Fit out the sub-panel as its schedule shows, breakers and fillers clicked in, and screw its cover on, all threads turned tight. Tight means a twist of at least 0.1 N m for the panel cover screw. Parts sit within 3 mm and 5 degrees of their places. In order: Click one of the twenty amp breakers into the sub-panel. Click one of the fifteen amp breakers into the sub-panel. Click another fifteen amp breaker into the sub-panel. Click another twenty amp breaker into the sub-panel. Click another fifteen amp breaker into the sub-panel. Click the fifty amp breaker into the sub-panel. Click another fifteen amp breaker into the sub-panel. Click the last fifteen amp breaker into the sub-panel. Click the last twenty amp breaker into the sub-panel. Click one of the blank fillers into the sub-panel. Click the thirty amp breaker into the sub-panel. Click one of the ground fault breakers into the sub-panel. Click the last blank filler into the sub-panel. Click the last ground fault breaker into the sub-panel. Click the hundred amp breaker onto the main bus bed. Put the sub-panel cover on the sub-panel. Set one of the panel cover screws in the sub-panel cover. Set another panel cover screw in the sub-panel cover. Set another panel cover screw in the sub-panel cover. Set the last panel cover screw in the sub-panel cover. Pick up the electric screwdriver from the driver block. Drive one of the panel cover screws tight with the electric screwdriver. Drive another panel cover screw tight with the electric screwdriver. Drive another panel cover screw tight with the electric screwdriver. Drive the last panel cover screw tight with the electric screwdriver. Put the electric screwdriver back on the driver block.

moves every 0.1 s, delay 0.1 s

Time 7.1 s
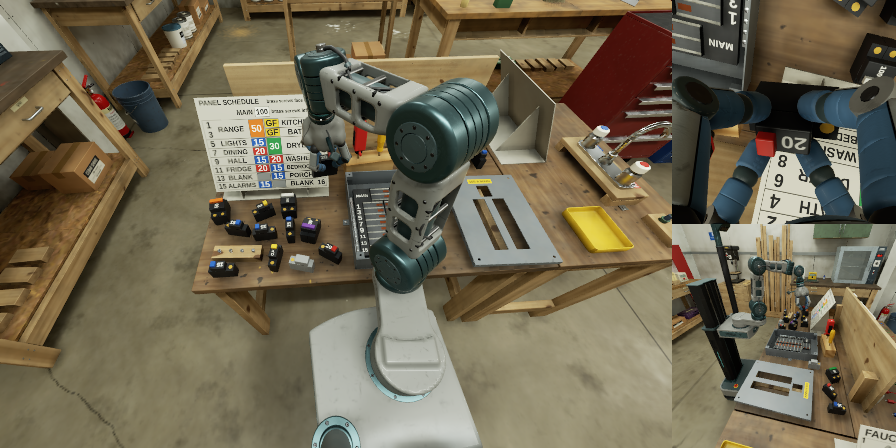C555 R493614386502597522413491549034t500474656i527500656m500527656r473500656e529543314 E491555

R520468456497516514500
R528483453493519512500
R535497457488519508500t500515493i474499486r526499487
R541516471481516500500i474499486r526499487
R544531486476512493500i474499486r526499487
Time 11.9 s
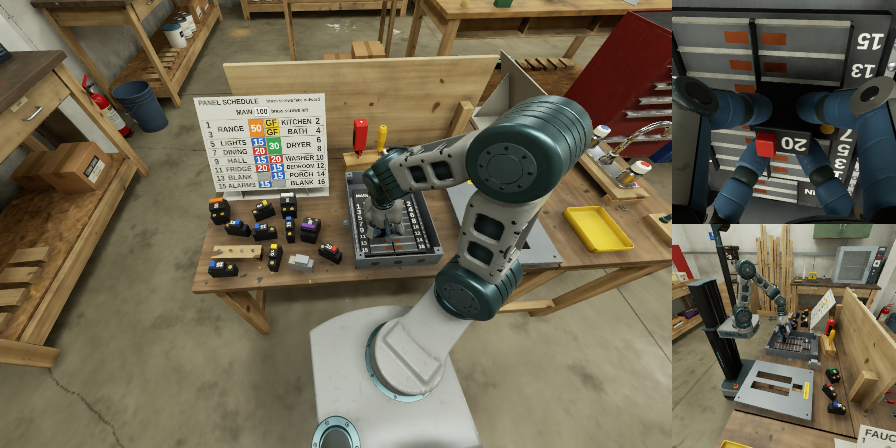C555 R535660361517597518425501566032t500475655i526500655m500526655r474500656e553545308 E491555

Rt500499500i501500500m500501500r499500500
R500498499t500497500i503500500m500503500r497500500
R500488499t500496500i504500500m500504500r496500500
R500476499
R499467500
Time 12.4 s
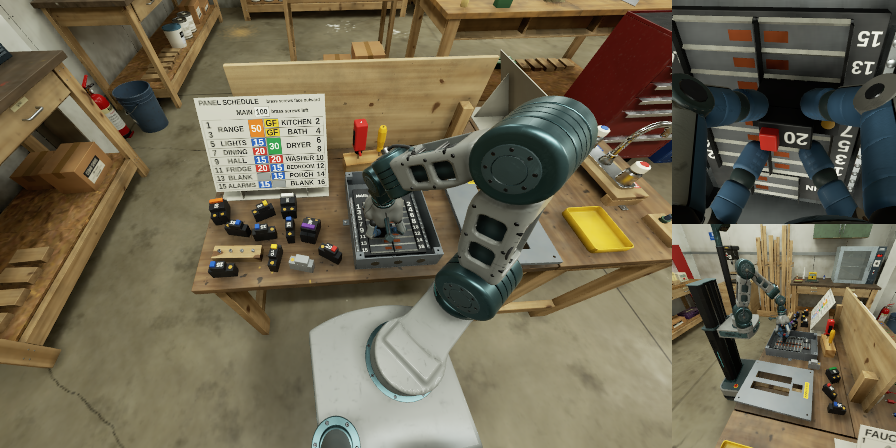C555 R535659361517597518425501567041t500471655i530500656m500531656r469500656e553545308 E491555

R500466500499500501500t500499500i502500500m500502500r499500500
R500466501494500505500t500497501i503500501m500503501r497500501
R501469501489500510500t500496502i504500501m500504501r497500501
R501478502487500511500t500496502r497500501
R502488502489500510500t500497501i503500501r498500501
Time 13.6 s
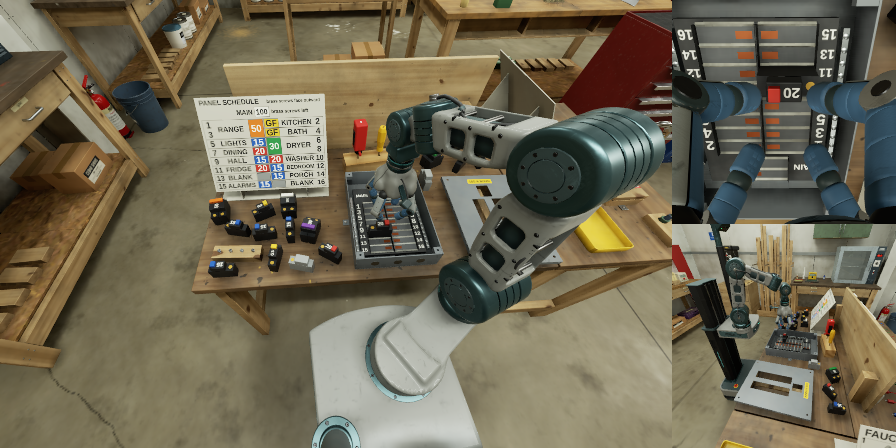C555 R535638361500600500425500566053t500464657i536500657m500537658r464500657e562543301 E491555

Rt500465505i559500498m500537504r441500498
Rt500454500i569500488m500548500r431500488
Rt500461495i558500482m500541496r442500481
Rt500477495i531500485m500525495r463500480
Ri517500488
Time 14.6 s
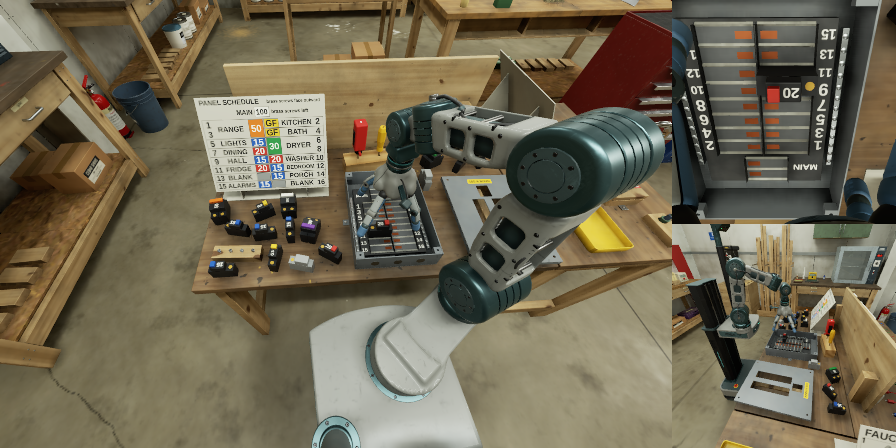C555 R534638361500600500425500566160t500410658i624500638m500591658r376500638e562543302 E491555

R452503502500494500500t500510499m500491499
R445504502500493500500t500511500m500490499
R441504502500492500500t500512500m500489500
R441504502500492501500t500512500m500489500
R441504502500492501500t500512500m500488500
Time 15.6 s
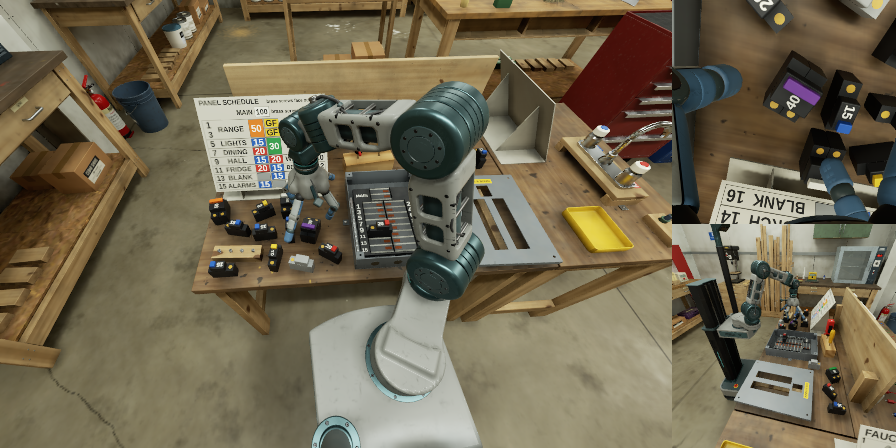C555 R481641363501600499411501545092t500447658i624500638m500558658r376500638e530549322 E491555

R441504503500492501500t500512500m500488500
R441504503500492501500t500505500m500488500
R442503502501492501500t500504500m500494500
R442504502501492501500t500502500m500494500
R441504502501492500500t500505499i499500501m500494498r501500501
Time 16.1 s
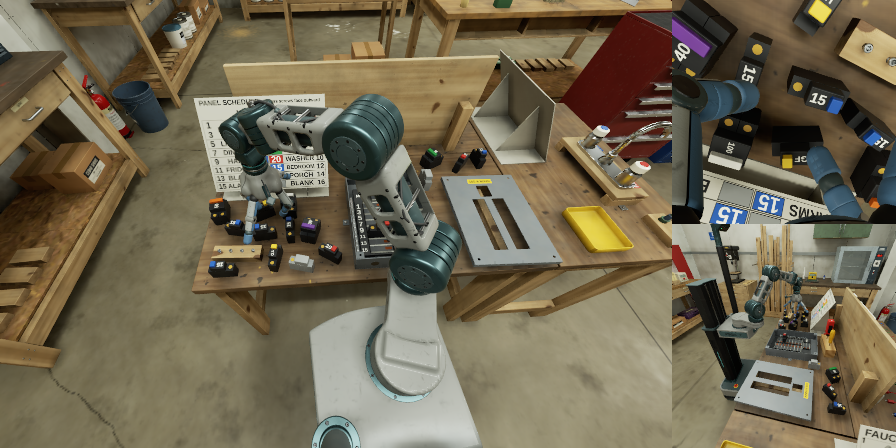C555 R447644365500600499405501530058t500462658i624500638m500539658r376500638e506557330 E491555

R444506503501492500500t500513495i497500503m500481493r504500504
R449510502500493501500t500499500i500500499m500499500r499500500
R461515502500495501500t500496502i501500499
R478521502501497501500r498500498
R492519501t500498501
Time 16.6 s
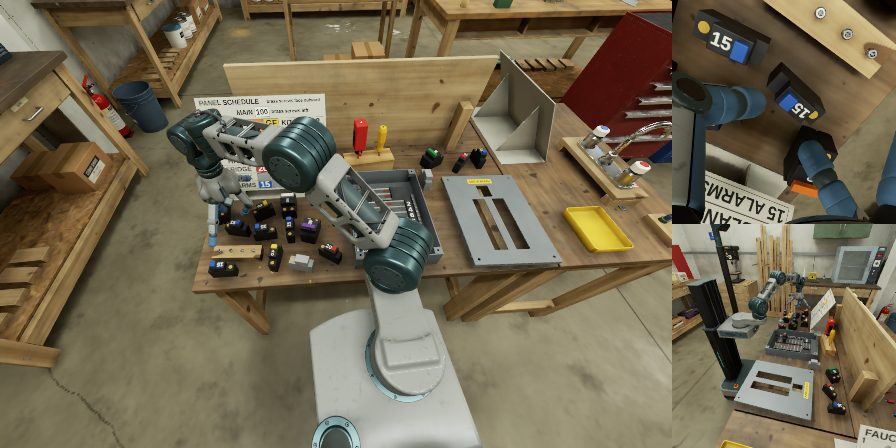C555 R420648366501600499402501518046t500466657i623500639m500532656r377500639e482569333 E491555

R499509500
hold
hold
R501512500500499500500
R501524500
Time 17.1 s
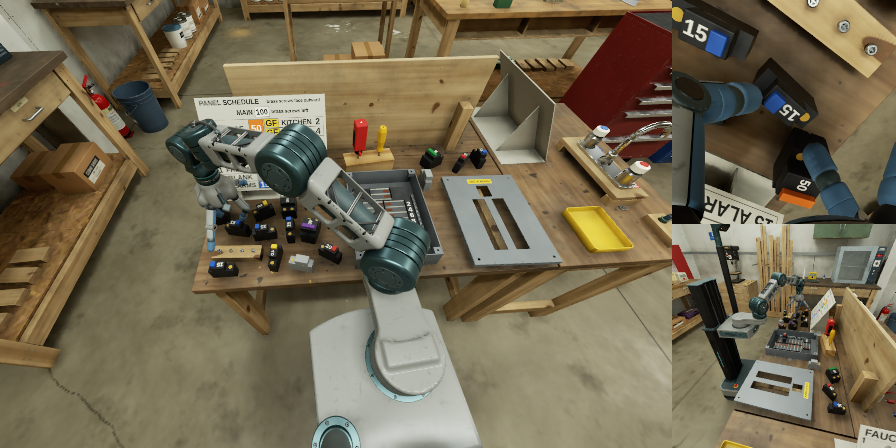C555 R417653366500600500401500517051t500465658i624500638m500535657r376500638e480571334 E491555

R500528500
R500523500e498512503
R501514500
hold
hold
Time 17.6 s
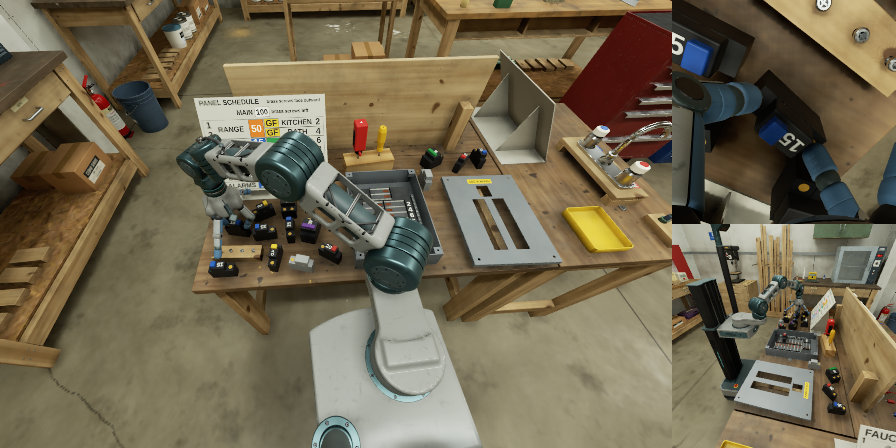C555 R418665366500600500401500516051t500465658i624500638m500535657r376500638e478576335 E491555

hold
Rt500512500m500489500
hold
Rt500503499m500498499
Rt500506496i498500502m500491496r502500502
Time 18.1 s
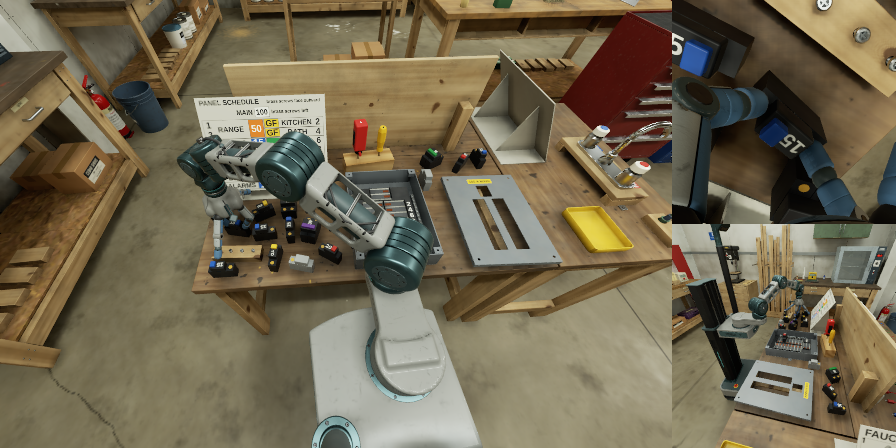C555 R418664366500600500401500516039t500471659i624500638m500530658r376500638e478576335 E491555

Rt500513493i495500505m500480490r507500506
Rt500520491i493500506m500470485
Rt500518492i493500506r507500505
Ri493500505r507500505
Ri493500505r507500505
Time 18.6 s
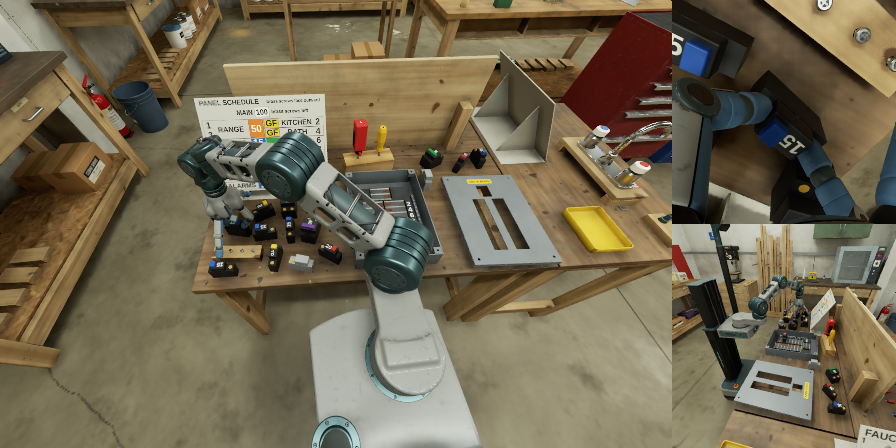C555 R418665366500600500401500516034t500475656i618500644m500527656r383500644e478576335 E491555

Ri493500505r507500505
Ri493500505r507500505
Ri493500505r507500504
R500491500i495500503r507500504
R500476500i499500501r508500504
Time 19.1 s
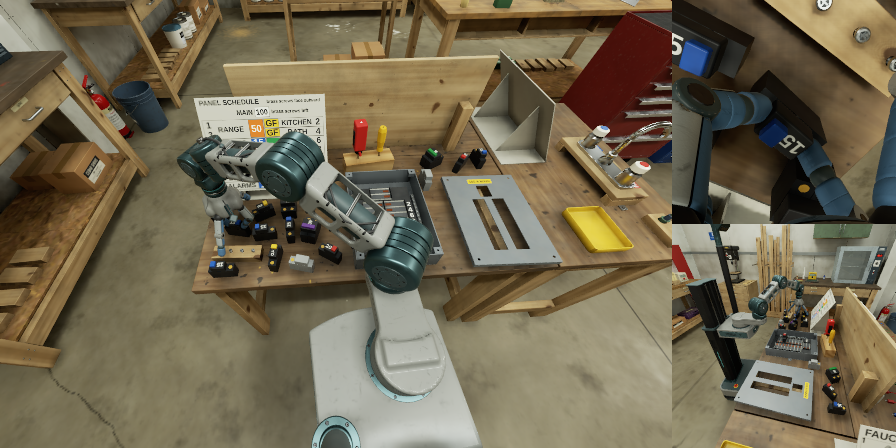C555 R418665366500600500401500516034t500475656i607500651m500527656r393500651e478576335 E491555

R500461500i501500499r507500504
R500452500i500500499r506500503
R504450499i502500499
R510450498500499500500i501500499
R525460497500498500500i497500501
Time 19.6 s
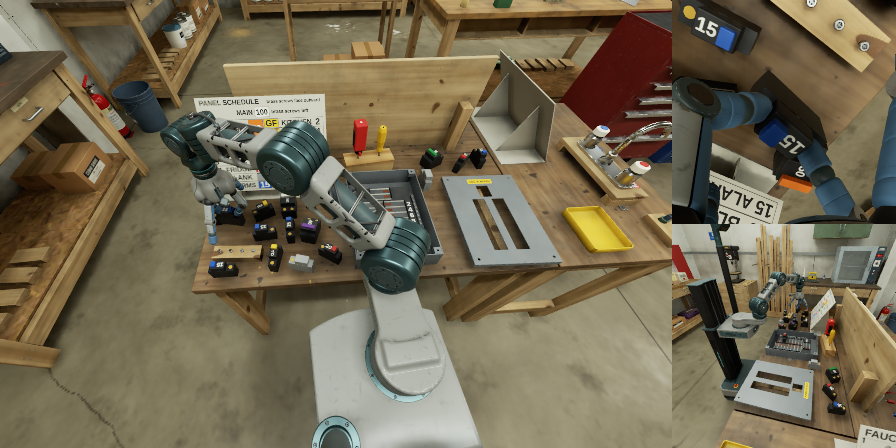C555 R418645366500600500401500516034t500475656i606500652m500527656r402500656e482568333 E491555

R544475494i498500501
R559489492499497499500i496500502
R564496491499496499500i495500502
R564500490500496500500
R564501490500496500500i496500502
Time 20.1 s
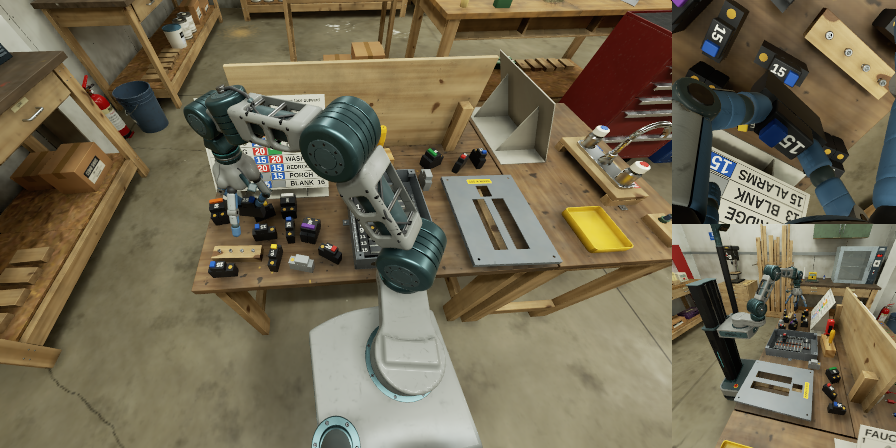C555 R438633363500600500401500512034t500475656i604500653m500527656r403500656e503555328 E491555

R565500490499496499500i497500502
R564500491499497499500
R563500491499497499500
R564500490499497499500
R564500490500496499500
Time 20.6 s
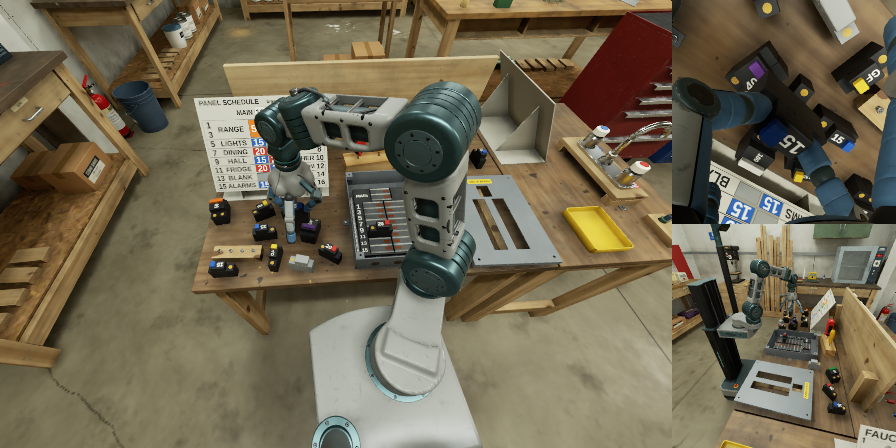C555 R475634358500600501400500505034t500475656i598500656m500527656r403500656e532546318 E491555

R564500491500496499500
R564499491499497499500
R563500491499497500500
R563500491500497500500
R564501491500497499500
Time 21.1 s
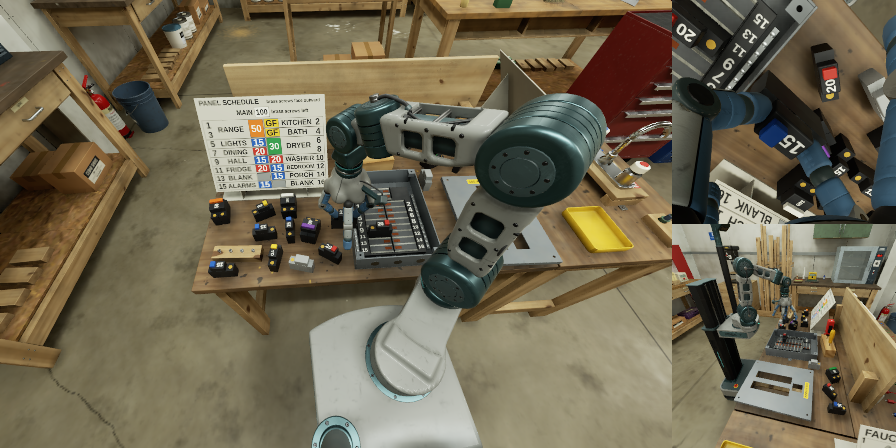C555 R508634353499600500400499498034t500475656i598500656m500527656r403500656e556543304 E491555

R557507492500497499500
R545518493499497499500
R529525496
R514529498
R505523500
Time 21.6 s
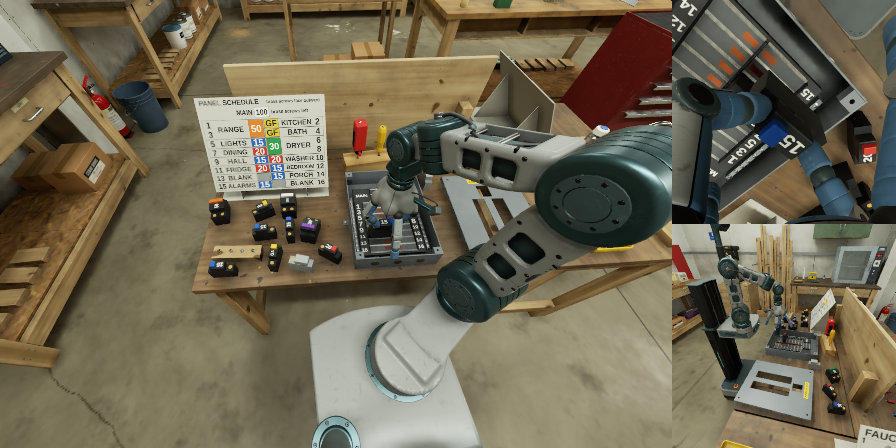C555 R534641349500600500400500493034t500475656i598500656m500527656r403500656e566543293 E491555

R501511500
hold
hold
hold
R500510500
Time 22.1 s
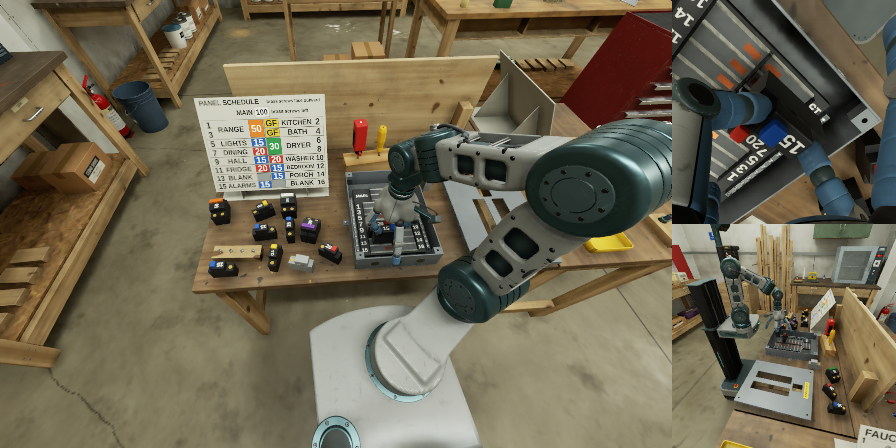C555 R536647349500600500400500493034t500475656i598500656m500527656r403500656e565543295 E491555

R500521500
R500524500
R500520500
R500517499e497504510
R500514500e499505507
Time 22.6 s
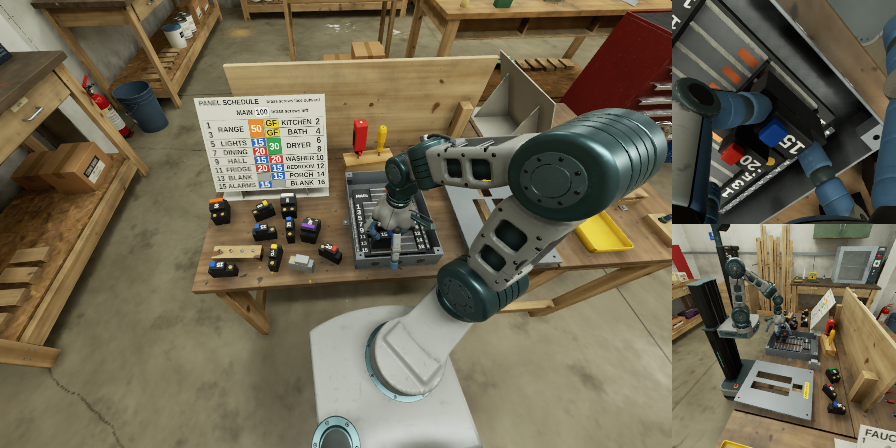C555 R536656348500600500400500493034t500475656i598500656m500527656r403500656e562543301 E491555

R501508499
hold
hold
R500509500t500526486i501500499m500460474r499500499
R500515500t500530482m500454467
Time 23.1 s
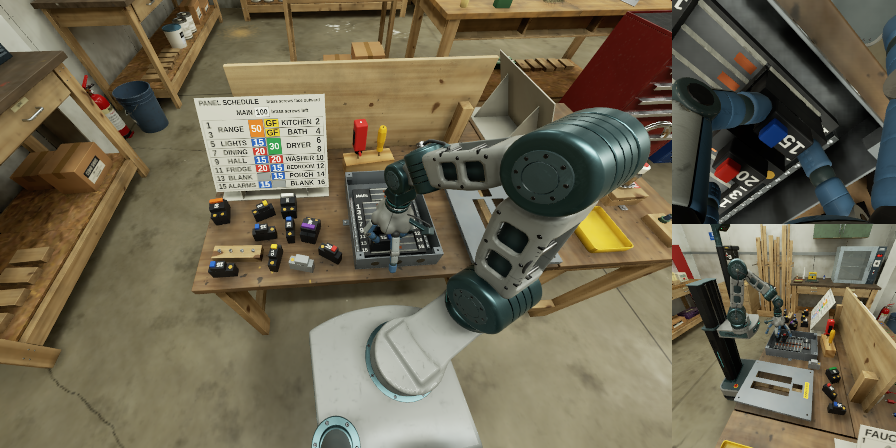C555 R536659349500600500400500493033t500474656i598500656m500527656r403500656e561544303 E491555

R500515500500500500500t500531480m500454466r499500500
R500515500i499500500
Rt500532481m500455467r501500501
hold
hold
R500504500
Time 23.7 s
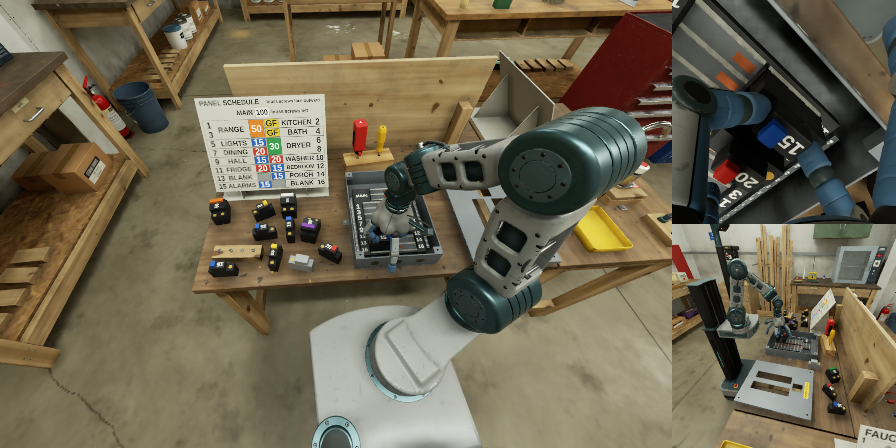C555 R536660349499600501400499493032t500474655i597500656m500526655r402500656e561545304 E491555

R500496500
R500494500
hold
R500495500
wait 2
R500497500t500517492m500474486
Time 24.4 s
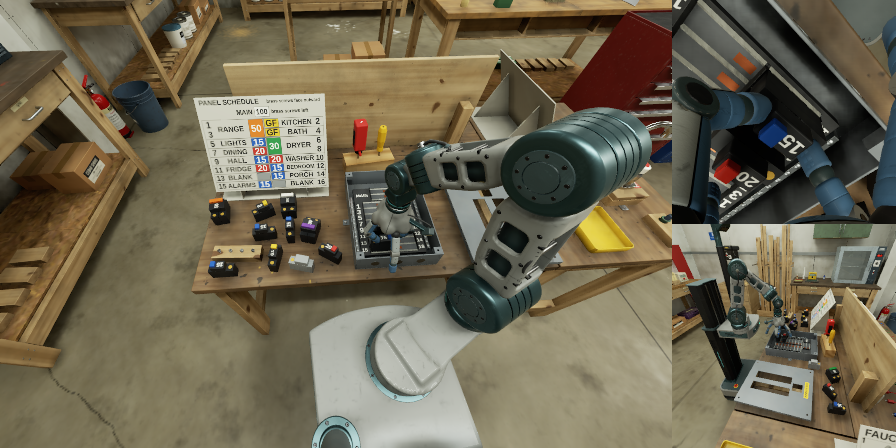C555 R536659348500600500400500493033t500475655i597500656m500526656r403500656e562544302 E491555

R500499500t500499500m500499500
Rt500498500m500502500
R500498500t500496500m500504500
R500488500
R499476499i502500499r498500499
R499467499t500497501i512500494m500503501r488500493
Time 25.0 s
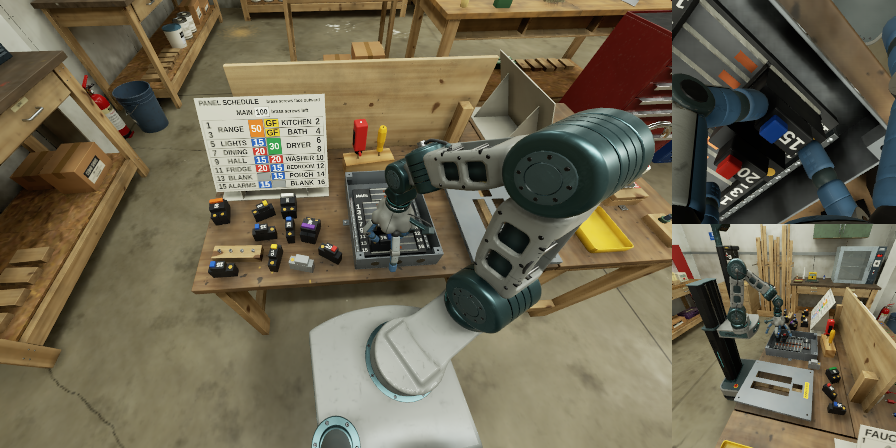C555 R536657349500600500400500493041t500470656i597500656m500530656r403500656e562544301 E491555

R495466499t500496501i515500492m500503501r485500491
R477476496501500500500t500496501i518500489m500504501r483500489
R457488493502500500500t500497501i515500489r487500491
R444497491502500500500i512500491r490500492
R441500491502500500500r492500494
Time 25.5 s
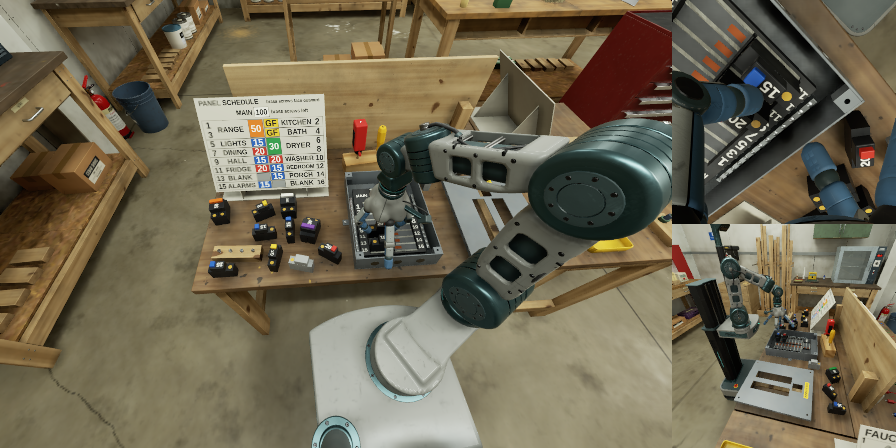C555 R526643347500600503400500493050t500466657i616500645m500534657r385500645e564543295 E491555

R441502490502500500500i504500496r494500495
R441502490503500501500
R441502490503500501500
R441501490503500501500
R440501491503500501500
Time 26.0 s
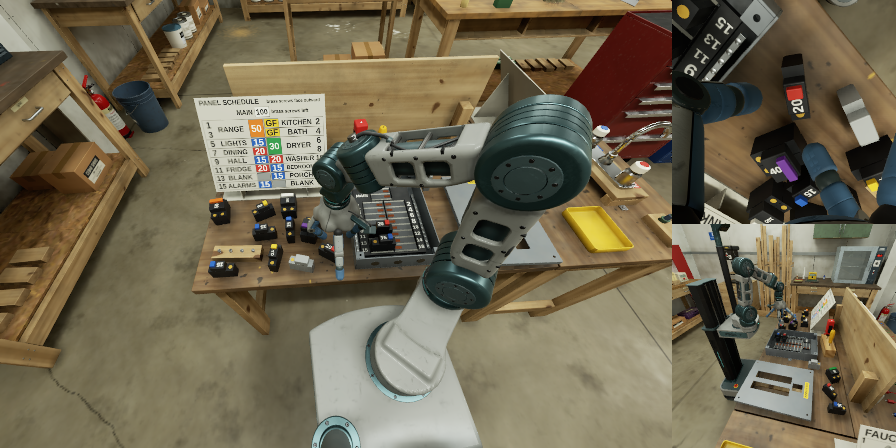C555 R496644342500600507400500494051t500465657i624500639m500535657r376500638e550543306 E491555

R441501491503500501500
R441501490
R441501490503500501500e454511505
R441502490503500501500e453512503
R442502490503500501500e453514501
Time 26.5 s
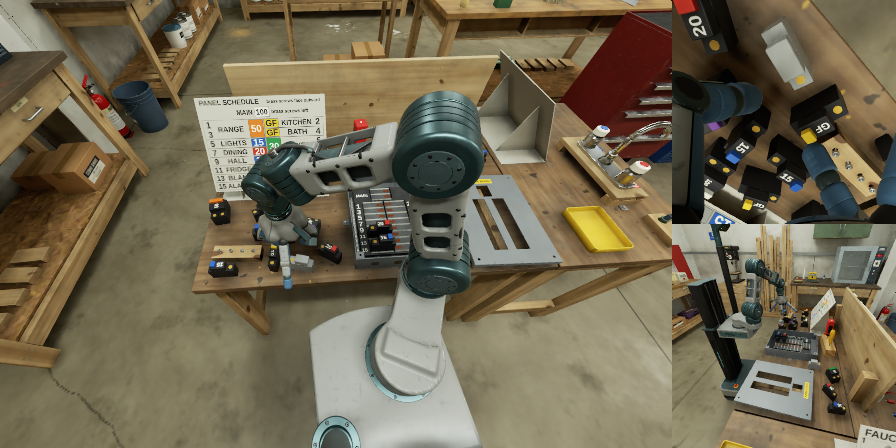C555 R464644337500599512400500494051t500465657i624500639m500535657r376500638e526547312 E491555

R441502491503500501500
R441501491503500501500
R441501491504500501500
R442502491
R446506491503500501500
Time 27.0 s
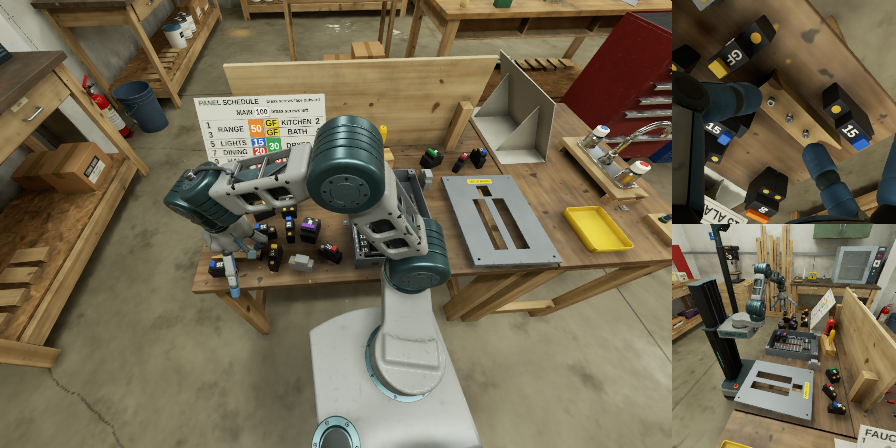C555 R436645333499599516400500495051t500465657i624500639m500535657r376500638e499555311 E491555

R453510492503500501500
R469517494
R485520498
R496514501
hold
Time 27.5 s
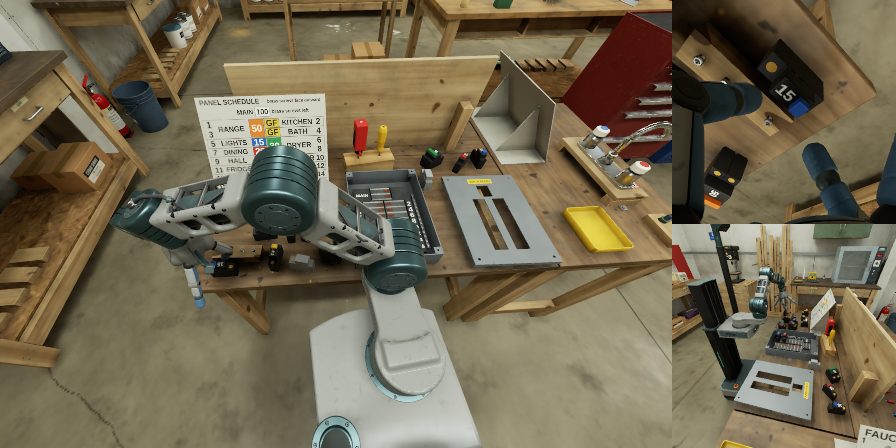C555 R413652329500598520400501495051t500465657i624500639m500535657r376500638e479563309 E491555

hold
R501500500
hold
hold
R500512499501499500500
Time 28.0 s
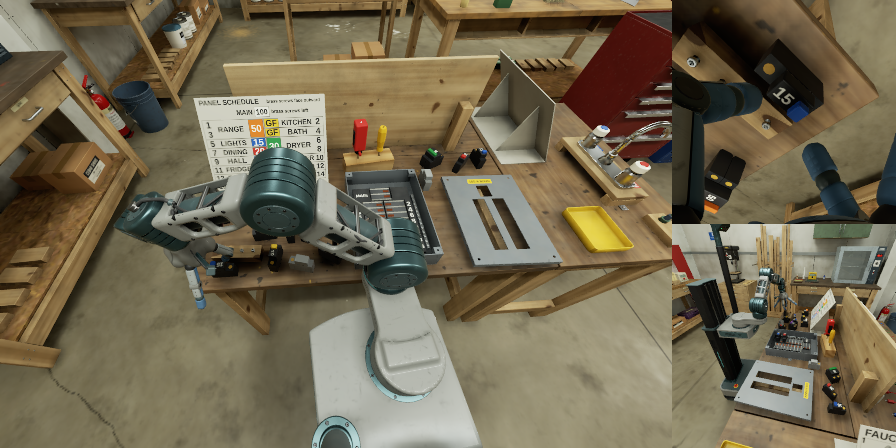C555 R412653329499598520400500495051t500465657i624500639m500535657r376500638e479564309 E491555

R501524499
R501527499
R501523500
R500514501
hold
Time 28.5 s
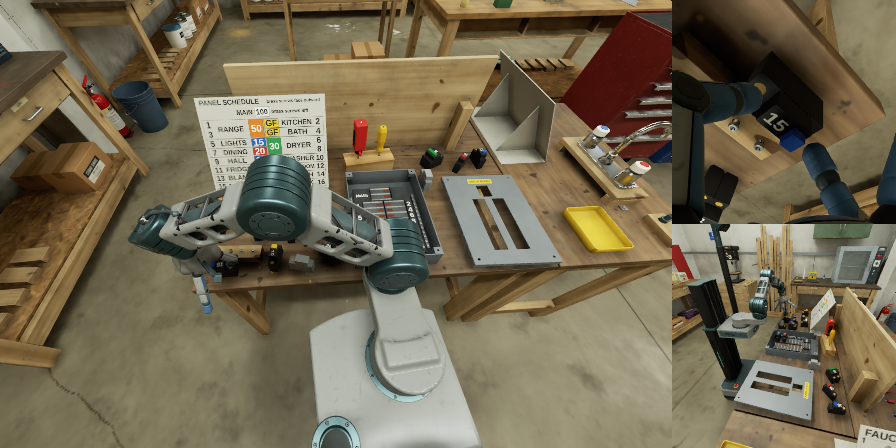C555 R413662329499598521400500494051t500465657i624500639m500535657r376500638e477567309 E491555

R500500500
hold
hold
Rt500511500m500489500
Rt500512500
Rt500503500m500498500
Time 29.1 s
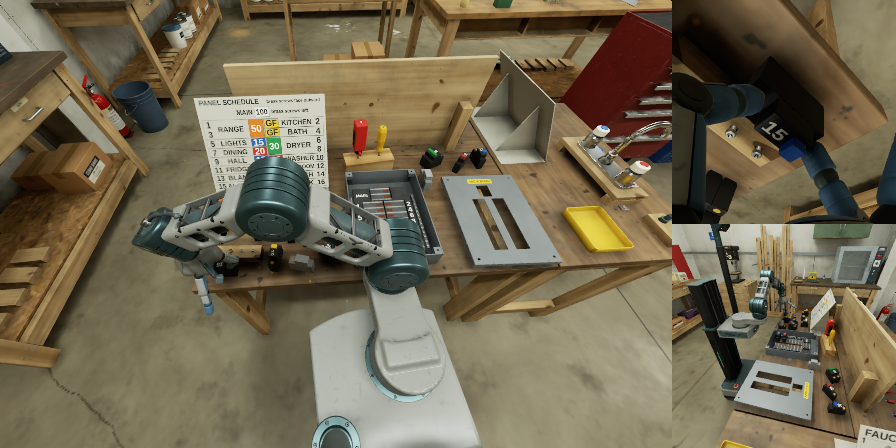C555 R413664329499598521400500494042t500470658i624500639m500531658r376500638e476567309 E491555

Rt500502498i499500501m500493497r501500501
Ri498500502r503500503
Rt500506498i497500503m500490497
Rt500506498i497500503m500491497r503500503
Rt500507498i497500503m500490497r503500503
